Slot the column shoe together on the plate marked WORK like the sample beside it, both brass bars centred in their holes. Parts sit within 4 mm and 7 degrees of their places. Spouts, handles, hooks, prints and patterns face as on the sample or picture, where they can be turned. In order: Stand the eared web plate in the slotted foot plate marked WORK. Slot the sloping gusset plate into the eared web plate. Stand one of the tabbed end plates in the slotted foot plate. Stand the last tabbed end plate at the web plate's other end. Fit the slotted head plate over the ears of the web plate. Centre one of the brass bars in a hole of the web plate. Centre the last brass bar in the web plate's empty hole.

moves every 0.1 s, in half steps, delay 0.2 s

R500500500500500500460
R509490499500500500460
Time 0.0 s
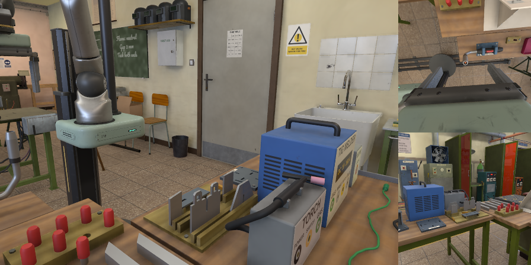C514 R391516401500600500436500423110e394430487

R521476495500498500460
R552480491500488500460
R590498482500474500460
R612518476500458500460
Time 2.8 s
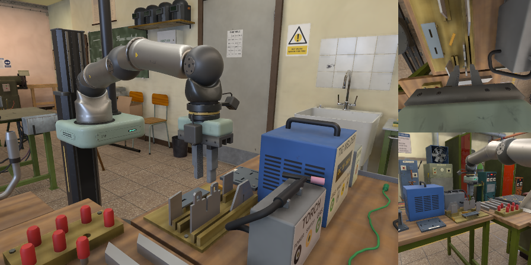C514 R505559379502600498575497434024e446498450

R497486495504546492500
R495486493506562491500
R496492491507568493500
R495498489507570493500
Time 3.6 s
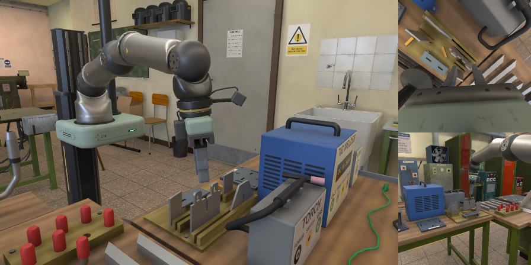C514 R503556376512599499506498400035e442494449

R494506487499572491500
R495512489497570492500
R495520489497562495500
R498536494498538497500
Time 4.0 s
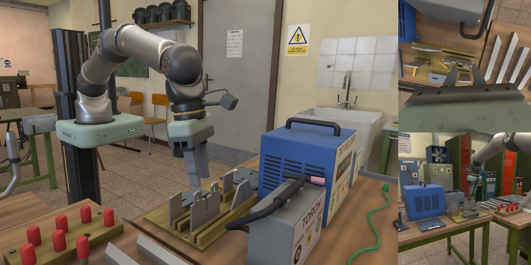C514 R502558374516598491453500412035e440486450

R500548500
R500538500
R500520500
R500506500
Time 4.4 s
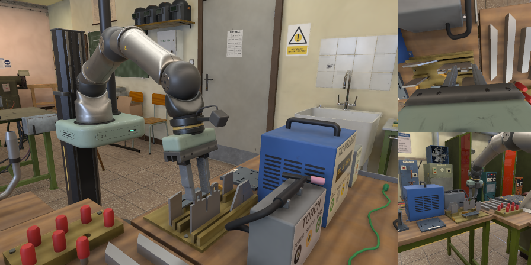C514 R502567373515598487434500425035e441486451

R500502500500500500500
hold
hold
R497500502
R495502503
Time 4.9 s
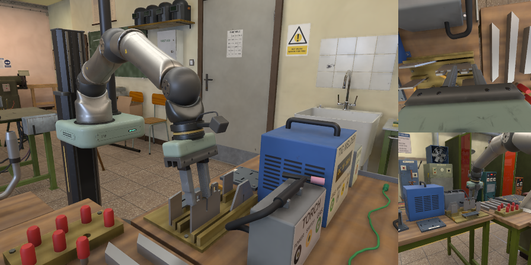C514 R502567373516598486434500425035e441486451

hold
hold
hold
R500500500500500500464
R500500500
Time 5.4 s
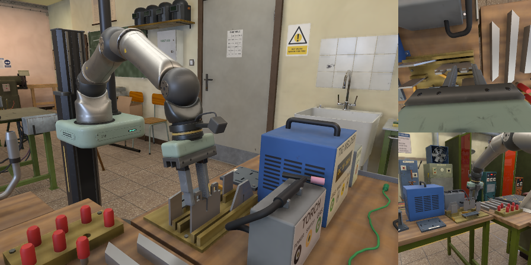C514 R501568373516598486434500425035e441485452

hold
hold
R500496500
R500480500
R498460504
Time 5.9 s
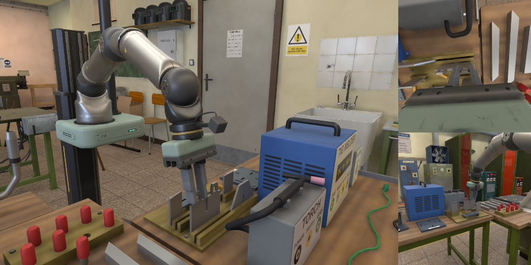C514 R501568373515598486434500425022e441485452

R498454526
R497460553
R495472588
R493486614
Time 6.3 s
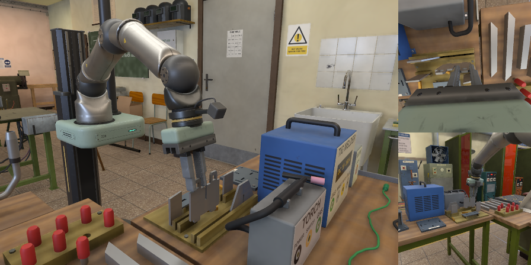C514 R501561377515598486434500425022e440479454

R506494625
R523496622
R549498614503498501500
R568498603
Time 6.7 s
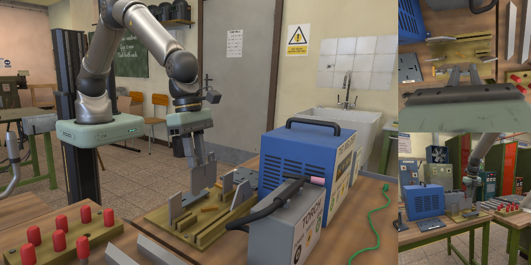C514 R501558401516598486434500425022e438459467

R583498596
R588496593500498500500
R590498589
R588504585502498499500
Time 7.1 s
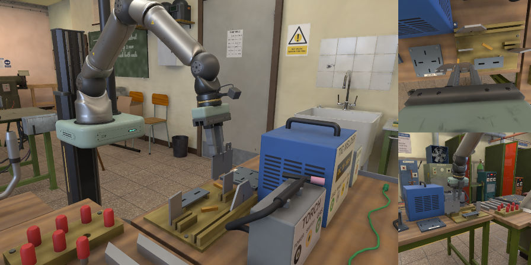C514 R519558426515598486435499424022e448455482

R575518574
R558530557
R533530531
R510520510
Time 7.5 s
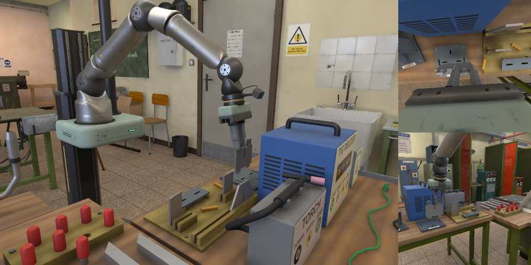C514 R534561441515598487436500423022e455459488

R500508500
hold
hold
hold
